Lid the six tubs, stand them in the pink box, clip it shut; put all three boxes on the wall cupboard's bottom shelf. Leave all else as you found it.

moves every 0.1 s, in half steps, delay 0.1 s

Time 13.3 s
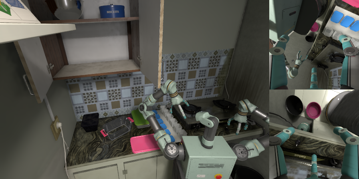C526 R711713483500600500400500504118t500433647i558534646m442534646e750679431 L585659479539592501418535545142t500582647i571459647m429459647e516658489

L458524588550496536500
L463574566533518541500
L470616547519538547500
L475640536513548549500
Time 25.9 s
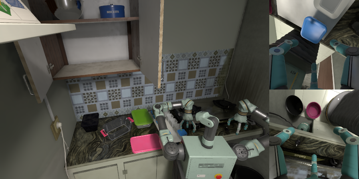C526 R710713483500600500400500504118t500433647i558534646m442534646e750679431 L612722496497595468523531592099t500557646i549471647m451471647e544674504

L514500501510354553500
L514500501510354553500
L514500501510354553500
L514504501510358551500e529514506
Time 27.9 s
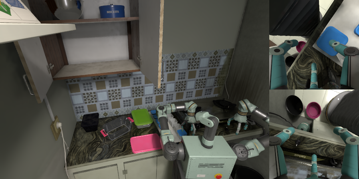C526 R710713483500600500400500504118t500433647i558534646m442534646e750679431 L616730497491595469403499526097t500555648i549471647m450471647e552680506

L498496498t500502499
hold
L496494499500502500500t500501500
L485472503504510501500
L469450512508520500500
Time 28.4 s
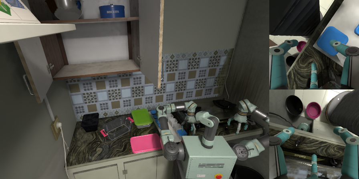C526 R710713483500600500400500504118t500433647i558534646m442534646e750679431 L616730497492595469403500526099t500557647i549471647m450471647e552680506

L438450527518540500500
L409466539527558499500
L388486549533572500500
L377496553535580501500
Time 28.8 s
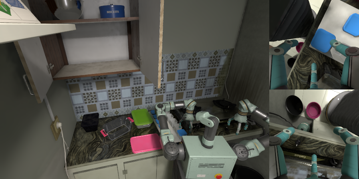C526 R711713483500600500400500504118t500433647i558534646m442534646e750679431 L609724501487597477409498541099t500558647i549471647m450471647e547671504

L375498557536582501500
L375500557536582501500
L375500557538582501500
L375502555536580501500
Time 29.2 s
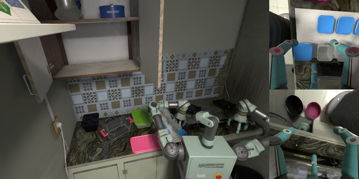C526 R710713483500600500400500504118t500433647i558534646m442534646e750679431 L591724510483599502433487573099t500558647i550471647m450471647e531664498

L389506548533572500500
L405512538528560501500
L431512529520546500500
L451512519514532501500
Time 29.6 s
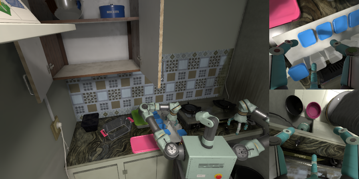C526 R710713483500600500400500504118t500433647i558534646m442534646e750679430 L573725519489596525466472590099t500558647i550471647m450471647e511664490

L471506511
L485502503506510501500
hold
hold
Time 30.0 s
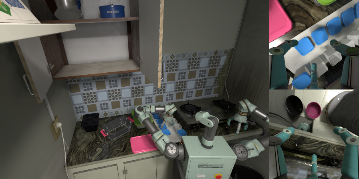C526 R710713483500600500400500504118t500433647i558534646m442534646e750679430 L567726521492594533478466592099t500558647i550471647m450471647e504666486

L498498498500500500500
hold
L498504500
L498532500
L498564500
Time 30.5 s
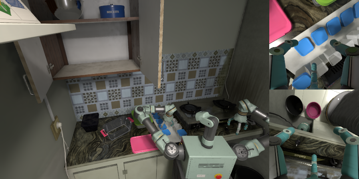C526 R710713483500600500400500504118t500433647i558534646m442534646e750679430 L567726522492594533479466592099t500558647i550471647m450471647e504666486

L498592498
L498602498t500496500i497502500m503502500
L498586498t500495500i496503500m504502500
L499562496i496503500m504502500
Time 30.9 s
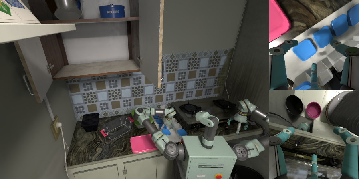C526 R710713483500600500400500504118t500433647i558534646m442534646e750679430 L567737522492594533479466592098t500557647i549471647m451471647e504673489

L499536496i496503500m504503500
Lt500499500i496502500m504503500
Lt500499500
L498500500t500497500
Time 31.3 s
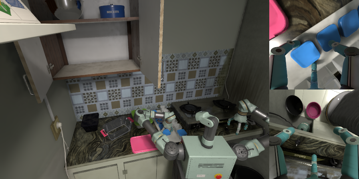C526 R710713482500600500400500504118t500433647i558534646m442534646e750679430 L568745521492594533479466592087t500553647i544475646m455475647e504678490

L498486502t500496500i494503500m507503500
L498466502t500482497i476513495m524513495
L498426500t500470493i461522486m539521486
L502392498t500503500i500497500m500497500
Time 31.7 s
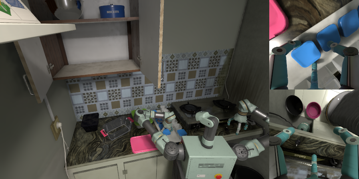C526 R710713483500600500400500504118t500433647i558534646m442534646e750679430 L567744522492594533479466592078t500546646i543478646m457478647e504677490

L522386502i502493501m499491501
L549400508i502489501m499488501
L586434517i500492500m500493500
L615466525500498500500i498493500m501496500
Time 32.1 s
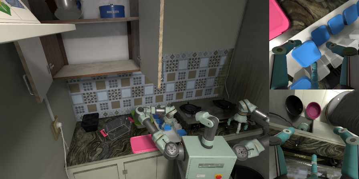C526 R710713482500600500400500504118t500433647i558534646m442534646e750679430 L570729522492594533479466592082t500547646i544478647m456476647e506668489

L625486527t500501500
L619498525i498498500m502500500
L596498519500498498500i498501500
L569498511m503502500
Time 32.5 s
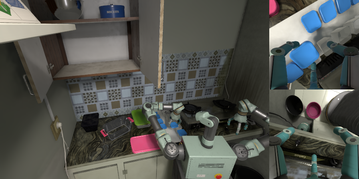C526 R711713483500600500400500504118t500433647i558534646m442534646e750679431 L587725527491594533478466592087t500549646i544471647m456472647e523665496

L540498506i497503500
Li497503500m503503500
Li497503500
Li496503500m504502500
